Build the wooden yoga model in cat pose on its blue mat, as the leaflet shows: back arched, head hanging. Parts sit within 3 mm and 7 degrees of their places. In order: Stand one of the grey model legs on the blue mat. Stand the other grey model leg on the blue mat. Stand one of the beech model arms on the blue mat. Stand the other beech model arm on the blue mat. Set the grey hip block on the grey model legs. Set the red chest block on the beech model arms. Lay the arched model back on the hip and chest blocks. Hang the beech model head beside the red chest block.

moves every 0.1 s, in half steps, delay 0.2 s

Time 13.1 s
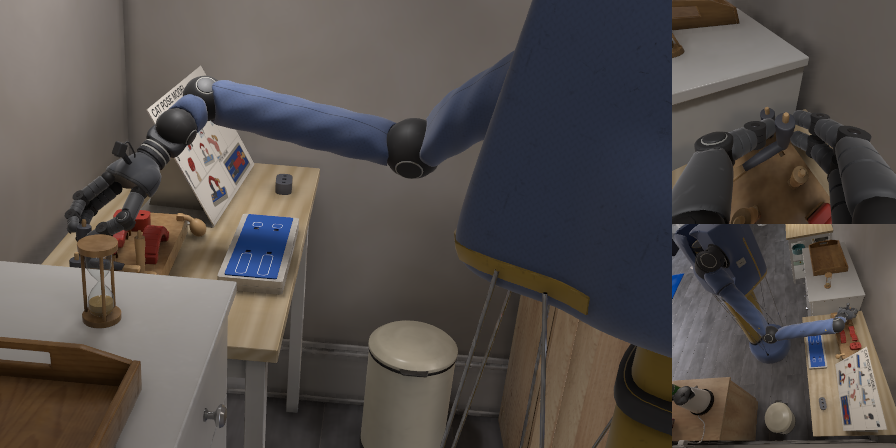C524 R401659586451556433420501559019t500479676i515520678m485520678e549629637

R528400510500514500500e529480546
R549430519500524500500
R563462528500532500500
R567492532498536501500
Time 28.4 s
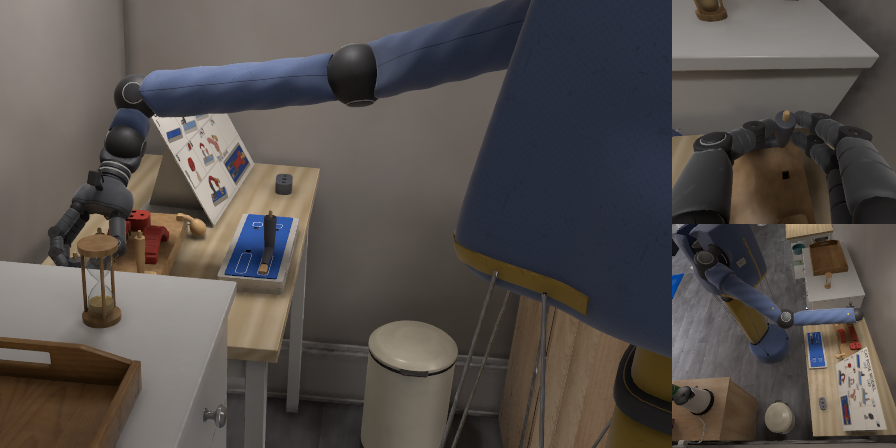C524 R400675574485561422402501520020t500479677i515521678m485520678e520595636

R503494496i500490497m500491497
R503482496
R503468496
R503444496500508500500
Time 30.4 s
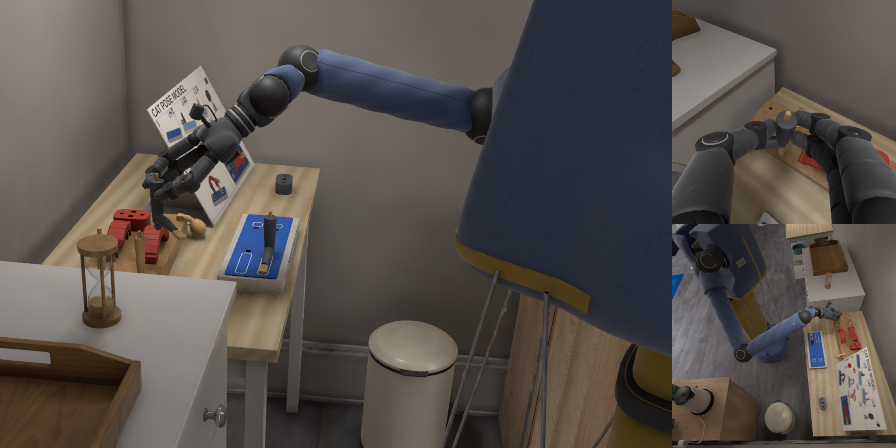C524 R438649605426561471464500593019t500480676i515521678m485520678e597622669

R583530562500538500500e616512505
R584530564500538500500e614504505
R584530564501538502500e613504498
R583530562501538502500e609504491
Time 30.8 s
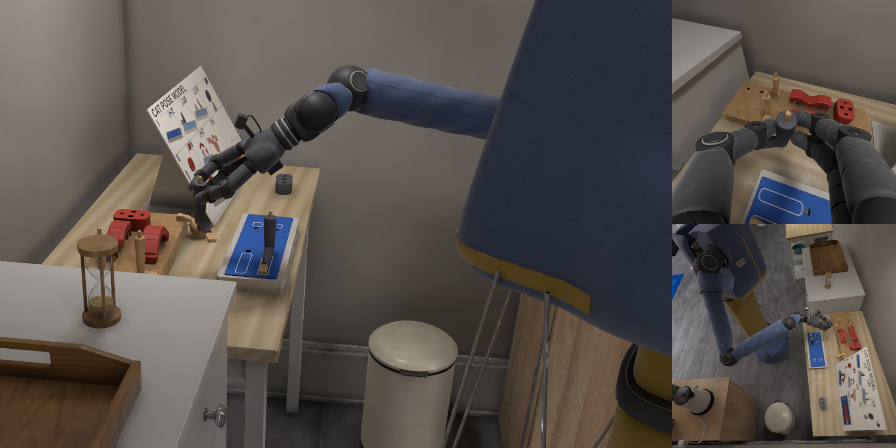C524 R454655618421561490487500599019t500480676i515521678m485520678e621625670

R576532557501538502500e595506487
R554540541501534502500
R528550519501528502500
R509546504502520499500
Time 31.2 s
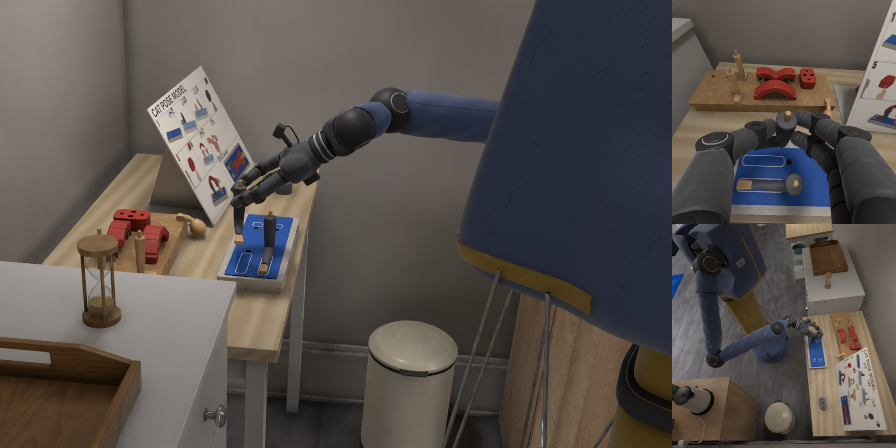C524 R469662630421561510513500599019t500480676i515521678m485520678e640627667

R502536499502514499500
R498516496
hold
hold
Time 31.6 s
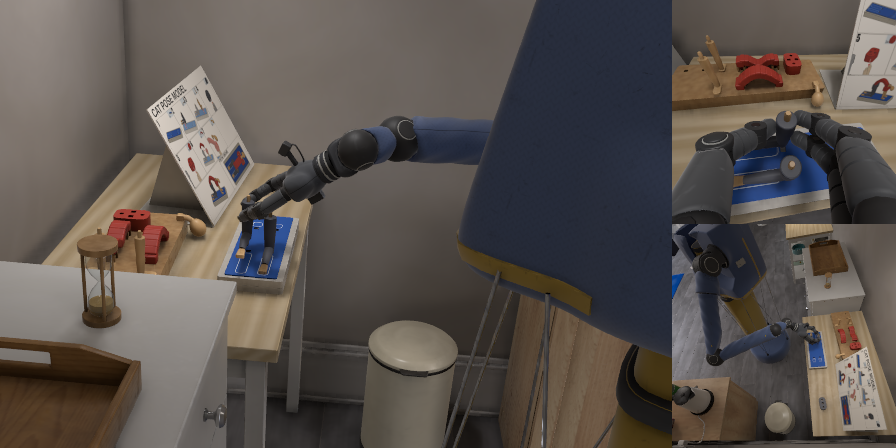C524 R470670632423561519523500597019t500480676i515521678m485520678e643633662

R501498497
hold
hold
R498496496
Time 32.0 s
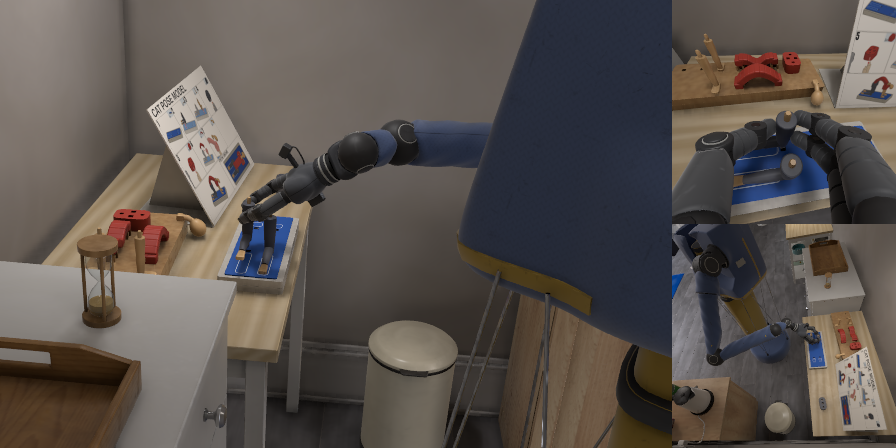C524 R471670632423561519524500597019t500480676i515521678m485520678e643633662

R496496497m500490496
hold
hold
hold
hold
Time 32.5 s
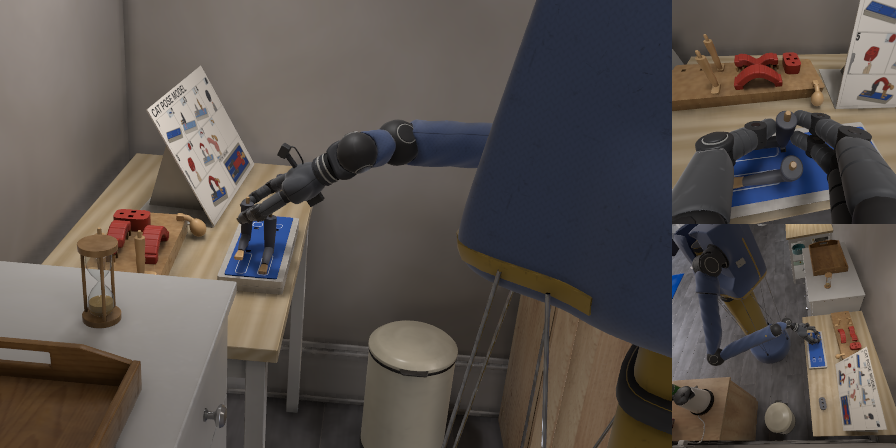C524 R470670632423561519524500597019t500479677i515520678m485520678e642633662

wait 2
R501498497
R504500498502502499500
R504502498504502498500
R505504497504502498500
R504506498504502498500
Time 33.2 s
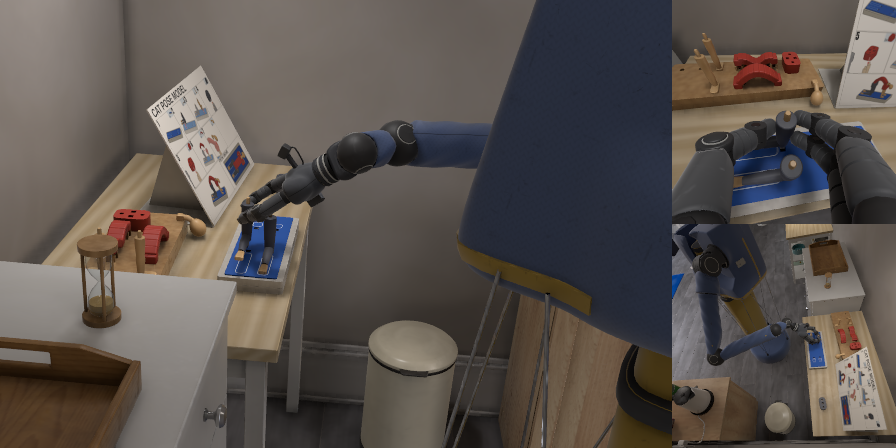C524 R470670632423561520524499597018t500479677i515520678m485519678e642633661

R503506496
R500504496
R501502497
R501502497
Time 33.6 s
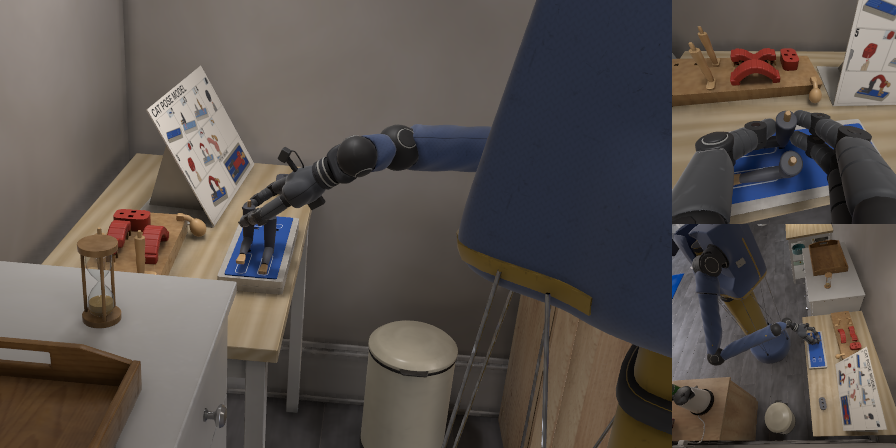C524 R471672632424561522525497597018t500479677i515520678m485519678e642634661

R501502497
R500504496
R501506497e502494504
R501508497
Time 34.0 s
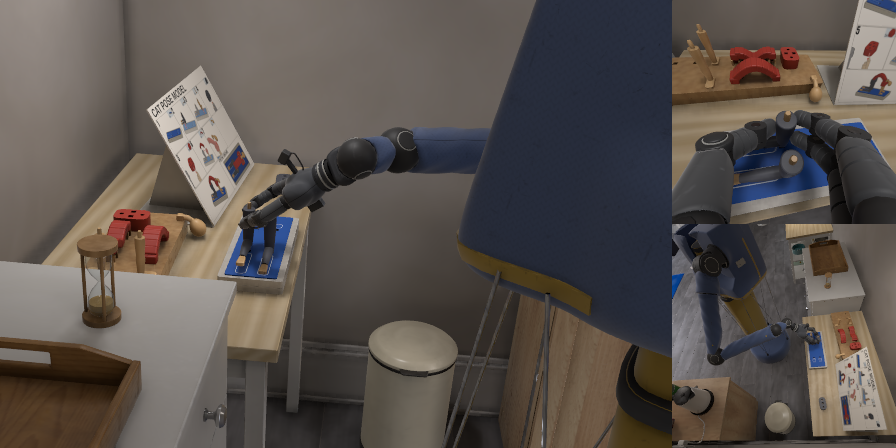C524 R471673632424561522525497597018t500479677i515520678m485519678e643635660

R499506498
R501508497
R501508497
R501508497
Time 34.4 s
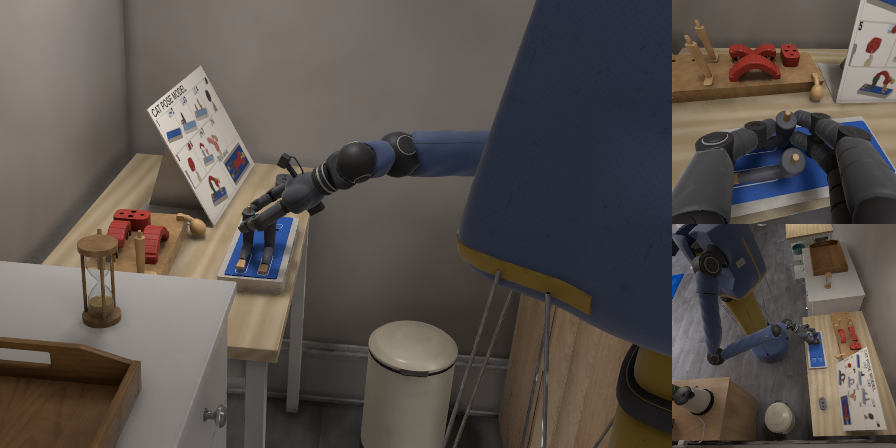C524 R471675632424561522525497597018t500479677i515520678m485519678e643634660

hold
hold
R501498497
hold
hold
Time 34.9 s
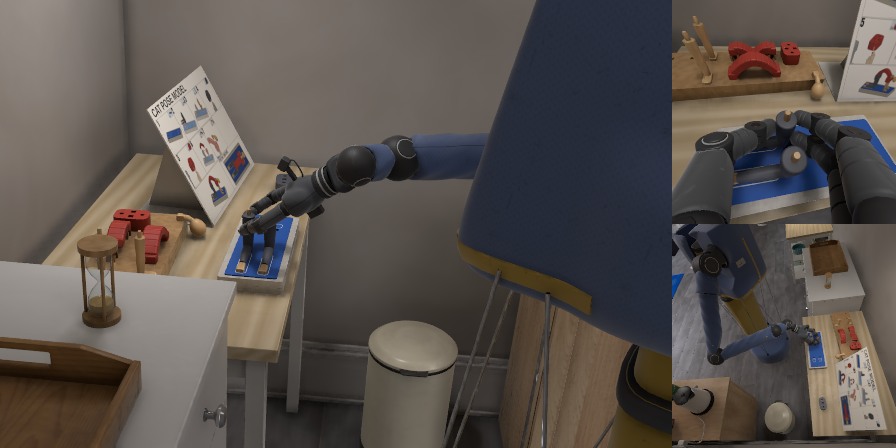C524 R471676632424561522525497597018t500479677i515520678m485519678e643635660

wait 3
Rt500507497i500494498m500495498
Rt500501500i500499500m500499500
Rt500499500i500501500m500501500
Rt500498500i500503500m500502500
Rt500497500i500504500m500504500
Rt500493500i500506500m500507500
R501496497t500485500i500513500m500514500
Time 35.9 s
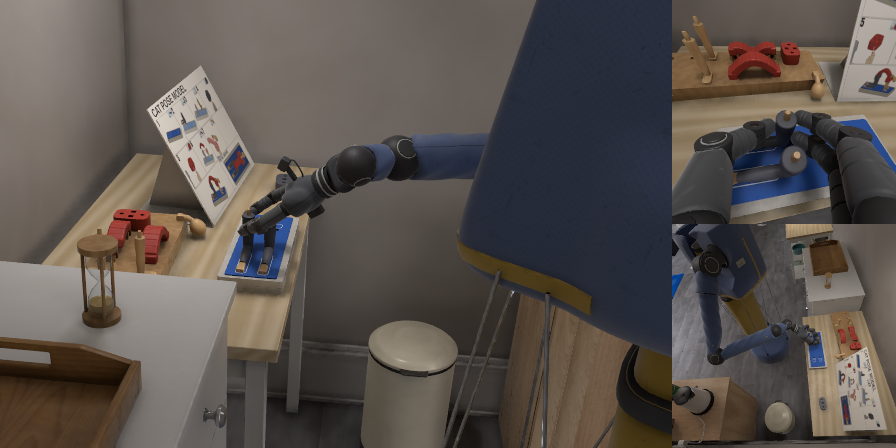C524 R471676632424561522525497597023t500477677i515523678m485521678e643635660

Rt500486500i500513500m500514500
hold
hold
hold
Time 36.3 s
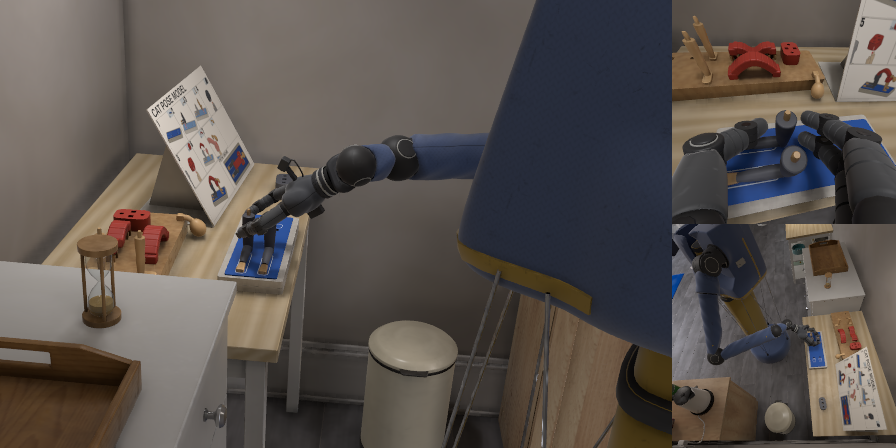C524 R471676632424561522525497597050t500463677i515535678m485535678e643635660

hold
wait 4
R503490496
R506474494
R509454495
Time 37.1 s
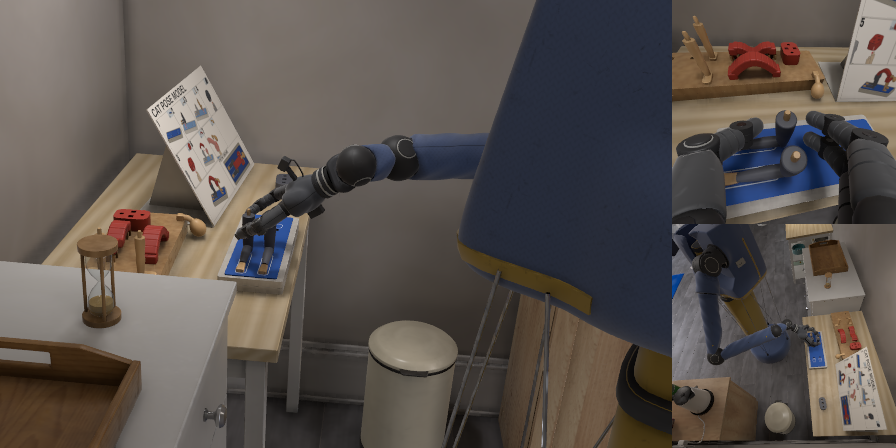C524 R471675632424561522525497597055t500461677i515538678m485538678e643635660

R506434494
R492426486e477486517
R464436467500502504500e452508499
R438454447501506511500e434534479
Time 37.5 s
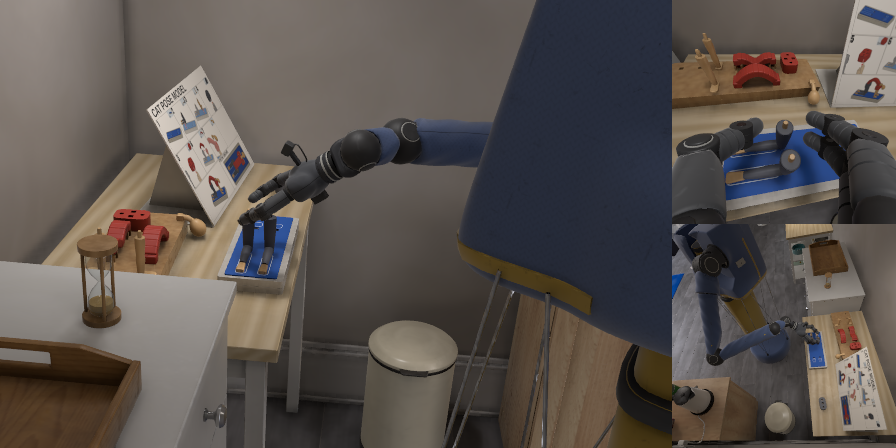C524 R471662630424561522525497597055t500461677i515538678m485538678e641632662

R420470432502506512500e422548465
R418482428505506513500e416542461
R417486426504506516500e406530464
R417486426504508516500e397522469
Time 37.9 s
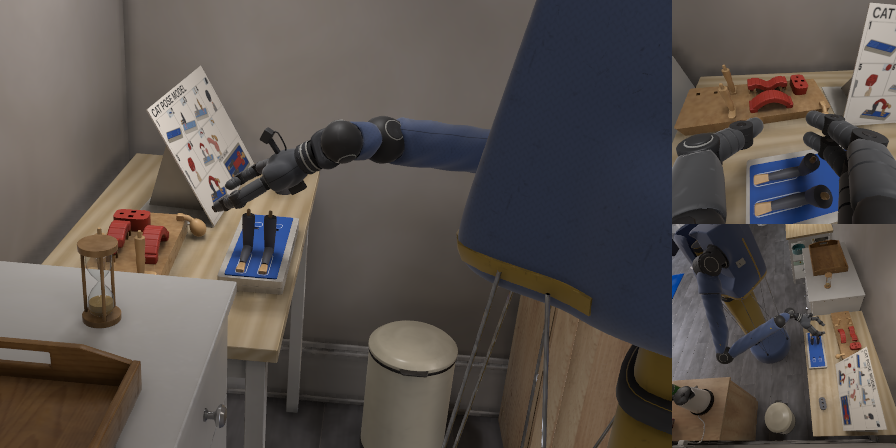C524 R456657619420555525529498596055t500461677i515538678m485538678e625641656

R416486429504508516500e385516469
R417486426506506515500e380514462
R418488428506506515500e381512455
R428496434505506513500e395510452
